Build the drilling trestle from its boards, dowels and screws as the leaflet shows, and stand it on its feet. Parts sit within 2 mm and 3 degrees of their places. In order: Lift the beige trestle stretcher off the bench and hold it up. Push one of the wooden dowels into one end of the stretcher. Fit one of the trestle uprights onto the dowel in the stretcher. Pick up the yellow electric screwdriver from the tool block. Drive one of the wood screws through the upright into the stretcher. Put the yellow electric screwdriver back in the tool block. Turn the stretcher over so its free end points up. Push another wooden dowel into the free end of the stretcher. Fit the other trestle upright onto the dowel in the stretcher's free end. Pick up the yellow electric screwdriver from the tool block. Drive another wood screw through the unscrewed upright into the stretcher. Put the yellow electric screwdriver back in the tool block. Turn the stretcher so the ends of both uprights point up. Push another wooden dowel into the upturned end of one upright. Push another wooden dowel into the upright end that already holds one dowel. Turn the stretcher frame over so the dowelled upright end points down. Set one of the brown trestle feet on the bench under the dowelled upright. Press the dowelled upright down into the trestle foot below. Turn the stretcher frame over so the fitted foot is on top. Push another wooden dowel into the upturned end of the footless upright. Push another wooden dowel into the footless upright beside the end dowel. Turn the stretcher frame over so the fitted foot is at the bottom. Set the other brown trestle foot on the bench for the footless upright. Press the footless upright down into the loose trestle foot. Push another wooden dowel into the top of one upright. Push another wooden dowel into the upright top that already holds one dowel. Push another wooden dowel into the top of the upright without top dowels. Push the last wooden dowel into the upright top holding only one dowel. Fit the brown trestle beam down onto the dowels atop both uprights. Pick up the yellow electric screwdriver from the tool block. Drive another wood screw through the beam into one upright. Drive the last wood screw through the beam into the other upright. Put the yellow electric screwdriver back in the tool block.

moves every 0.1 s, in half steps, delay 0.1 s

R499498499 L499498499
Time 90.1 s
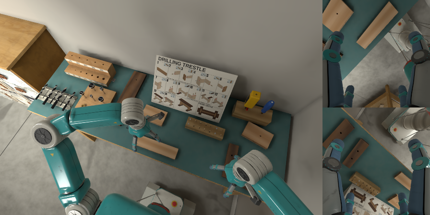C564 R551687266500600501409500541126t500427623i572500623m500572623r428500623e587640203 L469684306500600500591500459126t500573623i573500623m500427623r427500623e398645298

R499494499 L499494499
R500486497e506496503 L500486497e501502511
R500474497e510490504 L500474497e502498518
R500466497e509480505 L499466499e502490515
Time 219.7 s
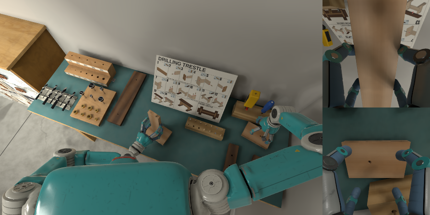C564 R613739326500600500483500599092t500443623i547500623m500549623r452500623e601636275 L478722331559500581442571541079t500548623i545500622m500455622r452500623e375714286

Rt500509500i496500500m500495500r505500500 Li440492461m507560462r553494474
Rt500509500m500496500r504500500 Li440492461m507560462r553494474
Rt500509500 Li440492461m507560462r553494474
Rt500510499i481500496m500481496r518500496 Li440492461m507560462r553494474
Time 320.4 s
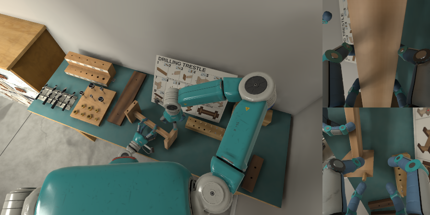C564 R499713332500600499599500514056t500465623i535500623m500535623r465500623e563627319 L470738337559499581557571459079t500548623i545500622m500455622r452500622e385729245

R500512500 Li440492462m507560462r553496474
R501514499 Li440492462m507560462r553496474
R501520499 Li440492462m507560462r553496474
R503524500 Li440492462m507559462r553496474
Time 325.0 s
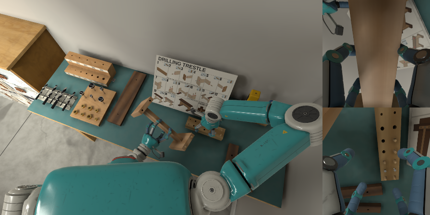C564 R546725324499600500596501529094t500446623i554500623m500554623r456500624e594629289 L487712326559501581512599490078t500548622i544500622m500457622r451500622e386726265

R572530436501490499500 L499496499547502561500e484478556
R566528430500490500500 L499496499548500566500
R557528425500492500500r498500500 L500494500548500566500
R554528420500492500500 L500496500549500568500e494474554
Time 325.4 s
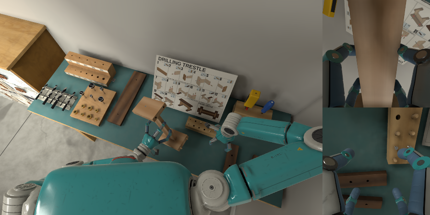C564 R561732309500600501593500536094t500446623i554500623m500554623r447500623e601630272 L487712326559500581465590525078t500548622i544500622m500457622r451500622e383721276

R549526420500492500500 L499496499549500568500
R540522426500492500500 L499496499548500566500e500470551
R533516440499494499500 L500494500548500566500
R522510461499496499500 L499494501548500566500
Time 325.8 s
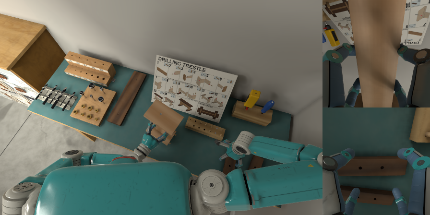C564 R569737295500600501591500541094t500446623i554500623m500554623r446500623e603630261 L487712326559500581432554550078t500548622i544500622m500457622r451500622e383716285

R512506478 L500496500548500566500e505466545
L500496500548500566500
L500494500547500567500
L500496500547500567500e513462542
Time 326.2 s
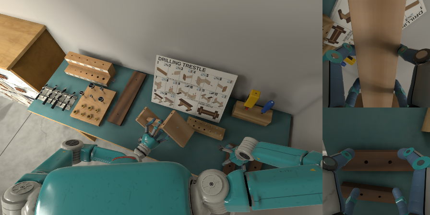C564 R572739291500600500591500542094t500446623i554500623m500554623r446500623e603629257 L487712326559500581420486558078t500548622i544500622m500457622r451500622e384707297

L499496499542500557500
L496498496530500541500
L493498496523500529500
L491498495520500526500
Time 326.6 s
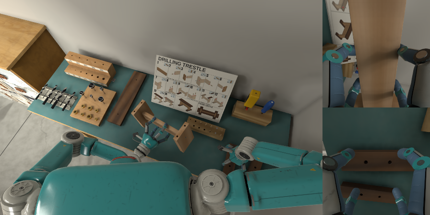C564 R572739291500600500591500542094t500446623i554500623m500554623r446500623e603629257 L486713326559500581432445549078t500548622i544500622m500456622r451500622e385701303

L481502491517500523500
L462512485515500522500e476490508
L442520477511500515500e459494501
L429524471506500505500e444502490
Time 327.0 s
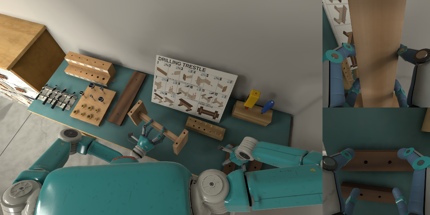C564 R572739291500600500591500542094t500446623i554500623m500554623r446500623e603629257 L478716323559500581442430542078t500547622i544500622m500456622r451500622e380699304

L423528468e437506480
L422528467e437504478
L426526471e441502479
L435524473e448500480
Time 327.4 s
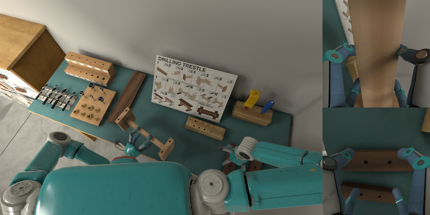C564 R572739291500600500591500542094t500446623i554500623m500554623r446500623e603629257 L461723317559499581442429541078t500547622i544500622m500456622r451500622e366700300

L451516480
L468508487
L483504492
hold
